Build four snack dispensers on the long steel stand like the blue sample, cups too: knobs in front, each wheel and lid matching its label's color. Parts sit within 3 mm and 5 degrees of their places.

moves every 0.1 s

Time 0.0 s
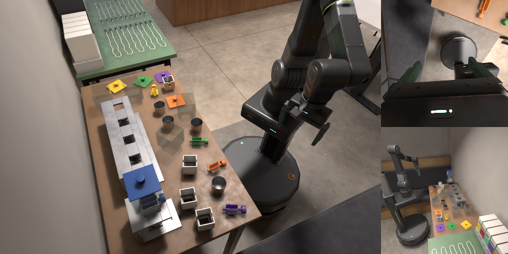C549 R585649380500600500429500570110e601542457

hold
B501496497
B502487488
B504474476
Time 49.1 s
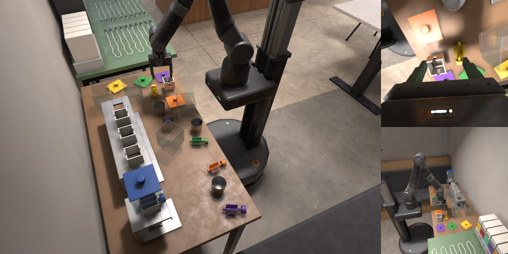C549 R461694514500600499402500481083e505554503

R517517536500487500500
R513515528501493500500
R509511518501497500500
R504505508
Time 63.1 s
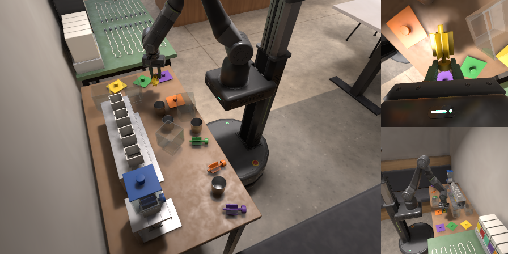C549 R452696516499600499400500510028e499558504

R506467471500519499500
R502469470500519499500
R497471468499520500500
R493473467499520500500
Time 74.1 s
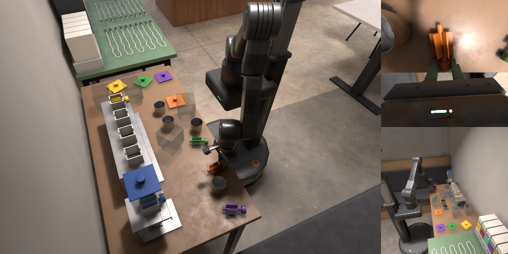C549 R533722396500600500453499588028e551579429

R500490501
R498479501500501500500
R489467501
R478460499
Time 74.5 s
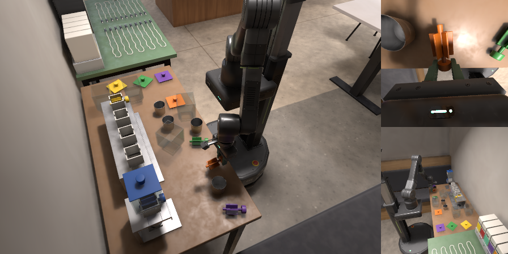C549 R530711396500600500454500589028e550573434

R469458497500501500500
R463460496500502500500
R459463496
R457465496500502500500
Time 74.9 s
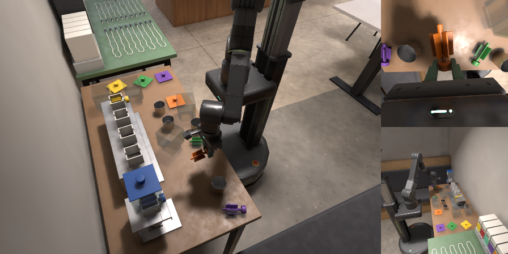C549 R513695394500600500456500590028e542565445

R455467495
R454468495499502501500
R454469495
R454470496500502500500
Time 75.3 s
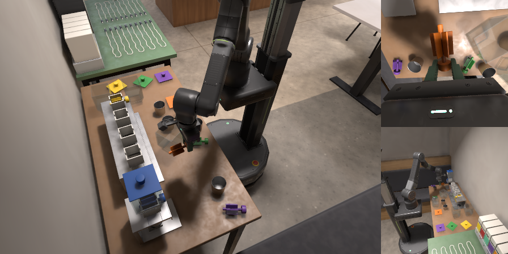C549 R493681391500600499458501591028e534562450

R452472495
R451474495499502500500
R450477495
R450480496499501500500
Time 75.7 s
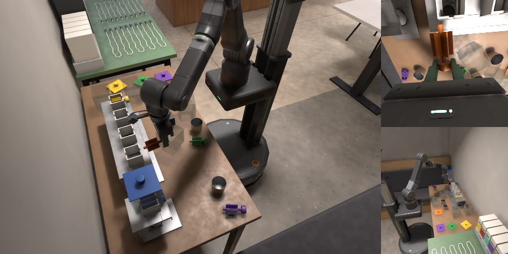C549 R474671389501600499461502592028e524564451

R452487496500501500500
R457495496500501501500
R472506497500501501500
R487512500
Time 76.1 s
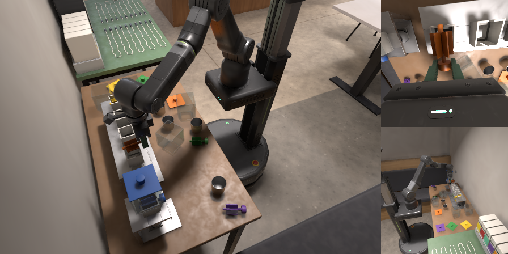C549 R456670387501600499462501592028e514571448

R496509501
hold
hold
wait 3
R502498502
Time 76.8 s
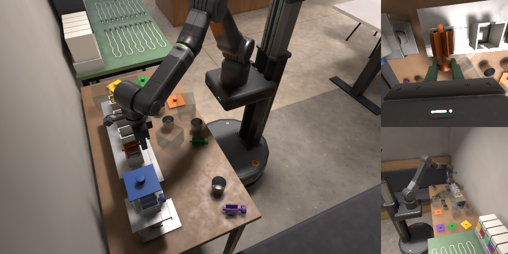C549 R455672387500600499462501592028e513572447

hold
hold
R500499501
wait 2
R500499501499500502500
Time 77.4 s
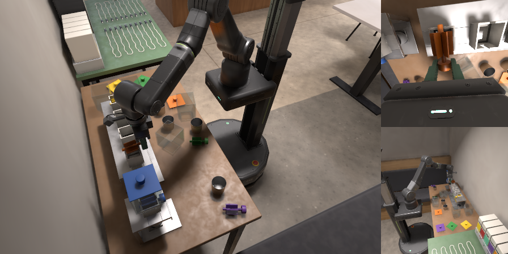C549 R455672387501600499462501592028e514572447

R500500501498500504500
R500499500497500505500
R500499500498500504500
R500499501499500503500
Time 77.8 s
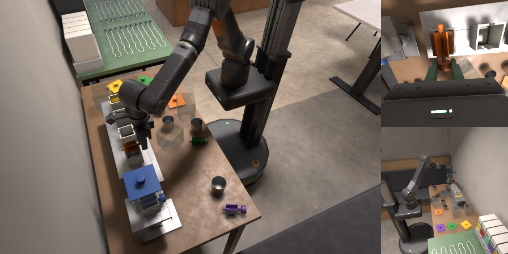C549 R455672387495600496462502592028e515570448

hold
hold
hold
R501500502
R501501502
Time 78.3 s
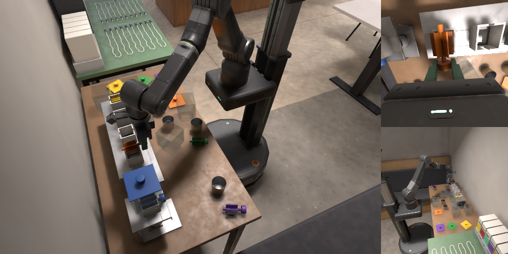C549 R455672387493600495462502592028e516570449

R501503502
R500504502
R500504501
R500505501
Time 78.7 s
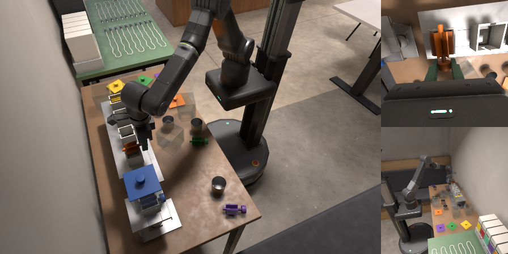C549 R455674387493600496462502592028e515571448

R501505501
R501505501
R501504501
R500504502
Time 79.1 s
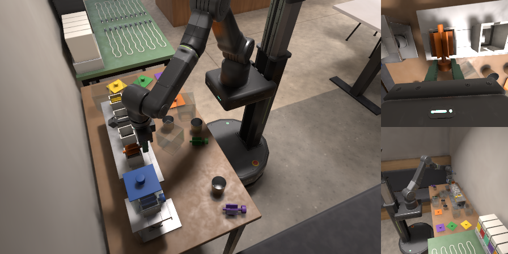C549 R455677387493600496462502592028e515571447

R500504502
R500505501
R501505501
R501505501
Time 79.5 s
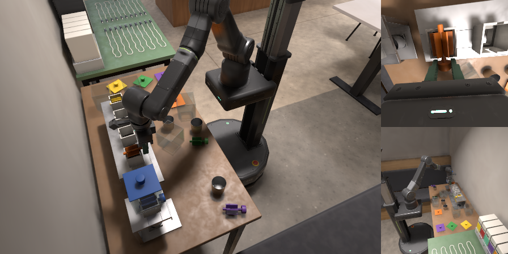C549 R455679387493600495462502592028e514572446

R501504502
R500504502
R500505501
R500505501
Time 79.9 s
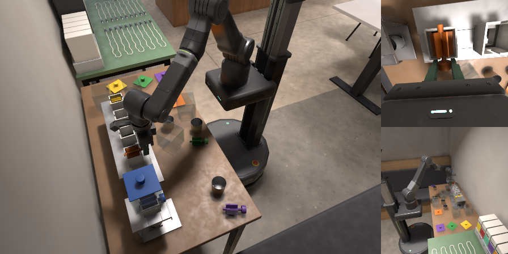C549 R455682387493600496462502592028e514573446

R501504501
R501504501
R501505501
R500505501
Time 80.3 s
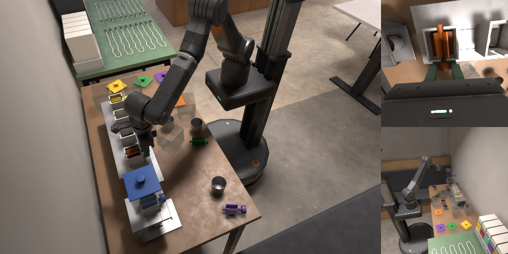C549 R455685387493600496462502592028e513574445

R500504501
R500504501
R501503502
R501502502500499500500
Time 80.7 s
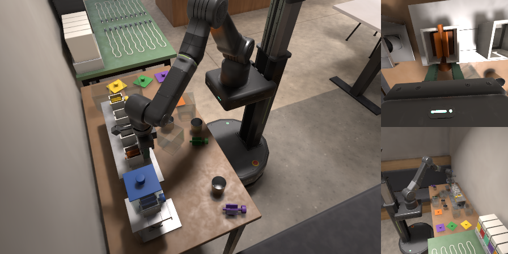C549 R455686387493600495462502592028e513575444

R500501502500498500500
hold
hold
R500499501500500500500
hold
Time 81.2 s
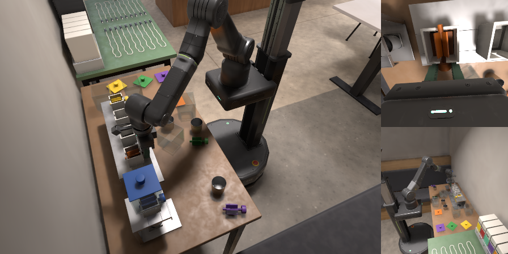C549 R455686387493600495460502592028e513575444

hold
R501499502
hold
R501499501500500500518
hold
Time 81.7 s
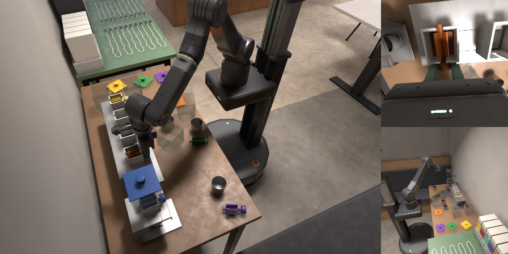C549 R455686387493600495460502592028e513575444

hold
hold
hold
hold
R500495502
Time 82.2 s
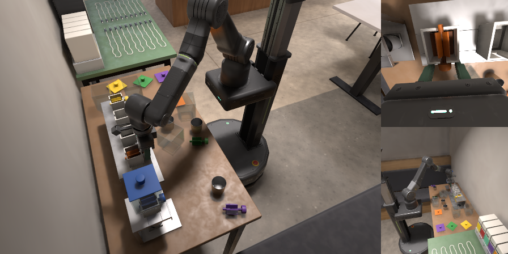C549 R455686387493600495460502592046e513575444

R501487502
R503478501500501500500
R506471499
R515473495500501500508
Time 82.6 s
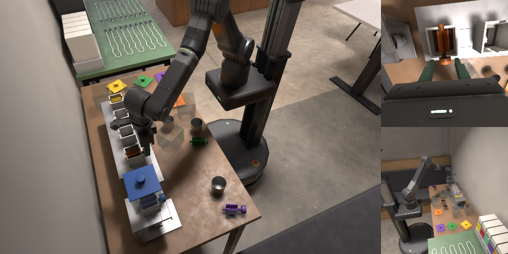C549 R456678387493600495461502592046e515572447

R529484488500502500500
R541497483501504500500
R546505480501506499500
R547510480500507499500
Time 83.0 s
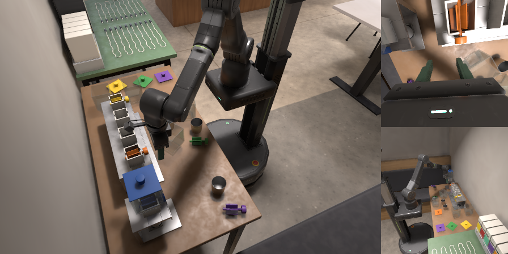C549 R469675381493600497465501594054e524569445

R548513480500507499500
R548514480500507498500
R547516480501507498500
R547517481501507498500
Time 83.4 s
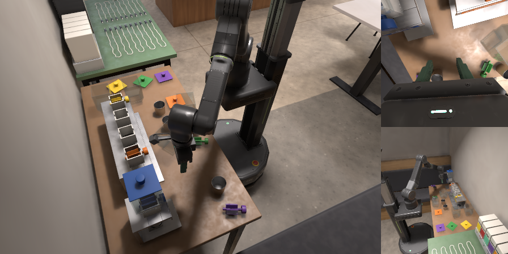C549 R492682370495600499477500597054e533572438

R547518481500507498500
R546518481500507499500
R546519480500507499500
R546519480500507498500
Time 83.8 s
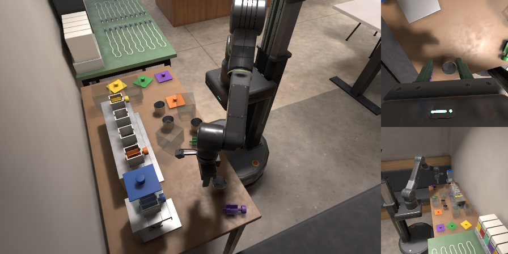C549 R512691361496600500488500599054e542577431

R546520481500507498500
R545520481500507498500
R545521481500507498500
R543521481499506499500
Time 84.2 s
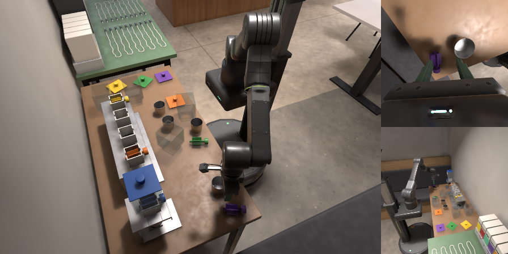C549 R532700353499600501499499600054e552585424

R541521482499505499500
R534519486500503499500
R524515491
R513509495
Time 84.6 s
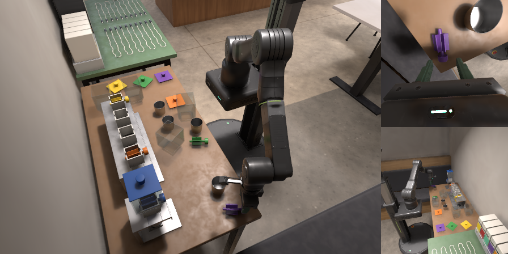C549 R547708346499600501503499600054e559593418

R505503498
hold
R500500501
hold
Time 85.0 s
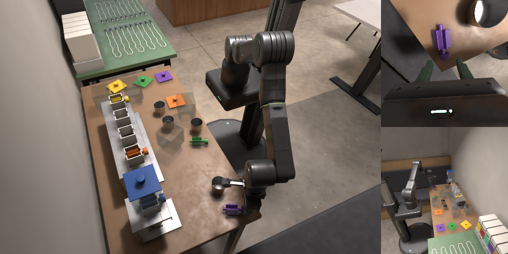C549 R548710345500600501503499600054e560594417

hold
hold
R499499501
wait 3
R499506500
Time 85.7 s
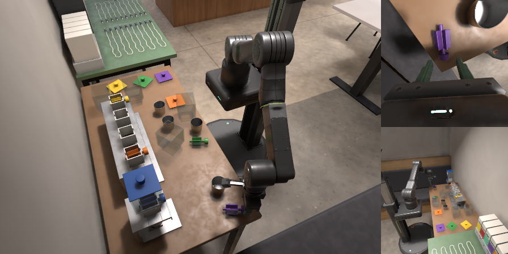C549 R548710345500600501503499600054e560594417

R499513500
R499520500
R500523501
R500521501
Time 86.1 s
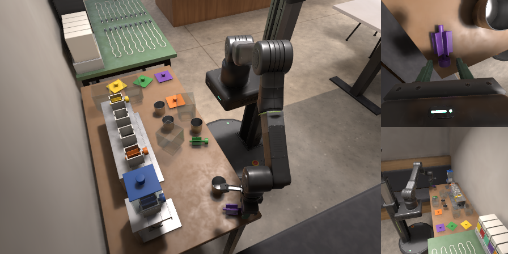C549 R548719345500600501503499600054e560599414

R500514501
R500507501
hold
hold
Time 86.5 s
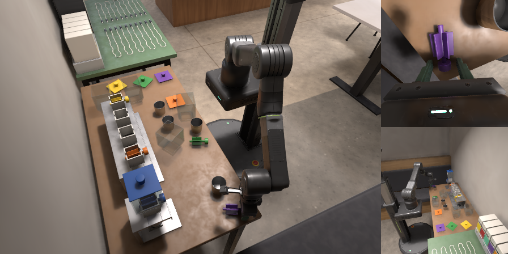C549 R547722345500600501503499600054e560602413

R500499501499501500463
hold
R500499501500500500500
hold
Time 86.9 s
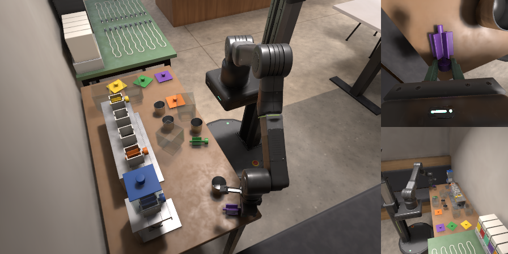C549 R547722345500600500504500600029e560602413

hold
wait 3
R500490502
R499480503501501500500
R492469507
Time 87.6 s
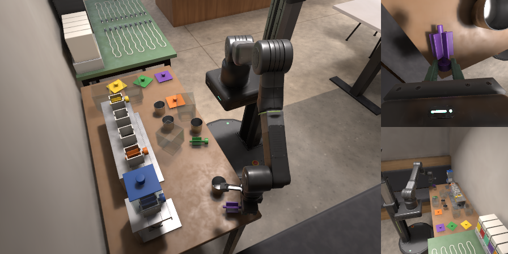C549 R547716346500600501505499600028e560599415

R484463511500499500500
R476460516499497500500
R469463521500496500500
R465467524500495500500
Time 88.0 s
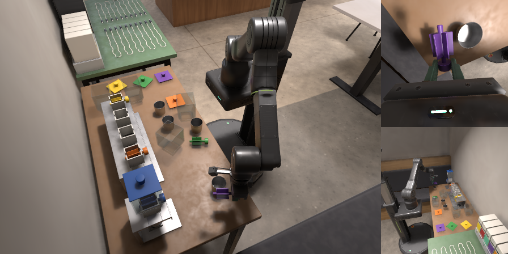C549 R536700353500600500500500600028e554586423

R463470525500495500500
R462472526500495500500
R460474526500494500500
R460476527500494501500
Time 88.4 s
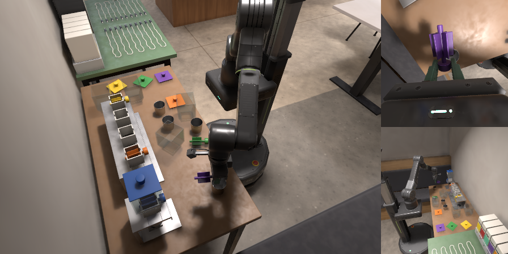C549 R519689364500600500491501600028e545575432

R460477527500494501500
R459478527500495500500
R458479528500495500500
R458481528500494500500
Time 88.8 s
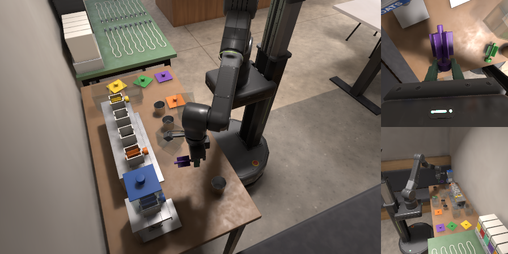C549 R501680376500600499483501599028e537568442

R459482528500494501500
R458482528500495501500
R458483529500495500500
R457485529500494500500
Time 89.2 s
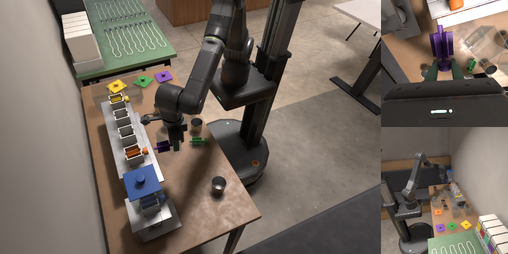C549 R482673388501600499475501597028e529564450

R457486529500494500500
R457487529500495500500
R457488529500495501500
R457491529500495501500
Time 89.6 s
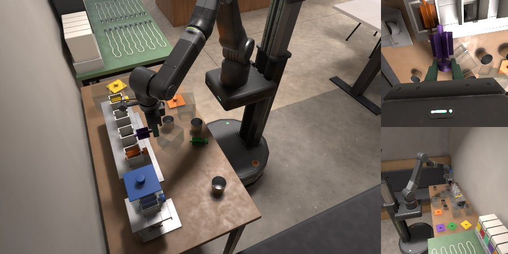C549 R463668400501600499467502594028e521562456

R457494530500495500500
R460500528500496500500
R466506524
R478510515
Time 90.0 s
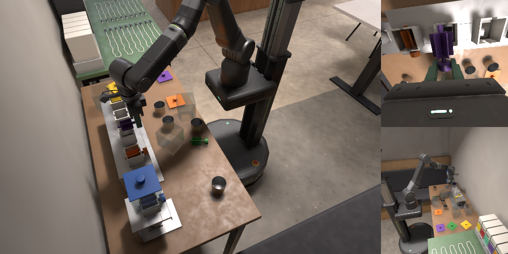C549 R447669411501600499462502593028e512564460

R489512508
R497508504
hold
hold
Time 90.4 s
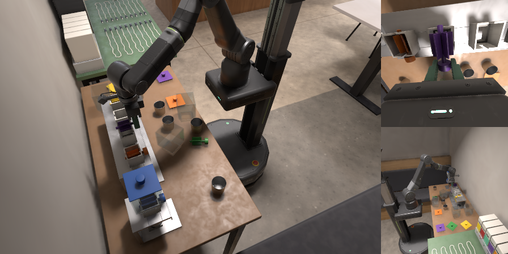C549 R445672412501600499463502593028e509566460

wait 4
R501499500
hold
R501499501
hold
R501500501
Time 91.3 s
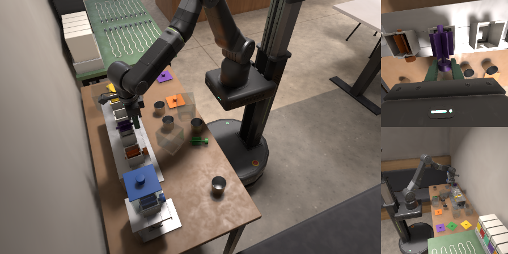C549 R445672411501600499463502593028e509566459

R501504501
R501509501
R500511501
R500511500
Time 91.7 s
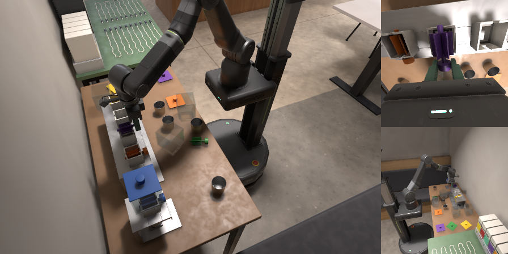C549 R445676411501600499463501593028e508567458

R500511501
R501511501
R501511501
R501511501
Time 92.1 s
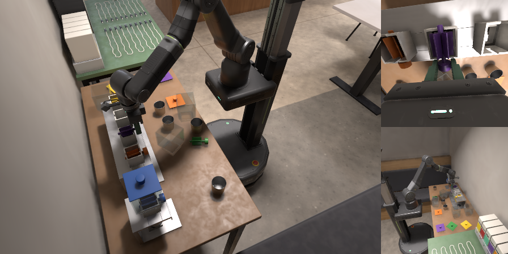C549 R445681411501600499463502593028e507569457

R501511501
R500511501
R500509501
R500506501
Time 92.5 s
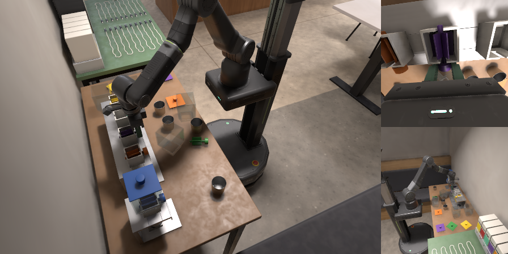C549 R445686411501600499463501593028e505571455

R500502502499498500500
R500500502499496500500
R501500502
hold
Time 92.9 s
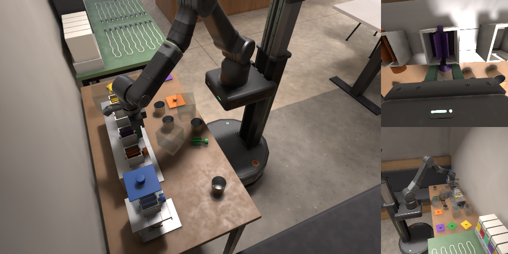C549 R445686412501600498460502591028e505571455

hold
R501501501501500500518
hold
hold
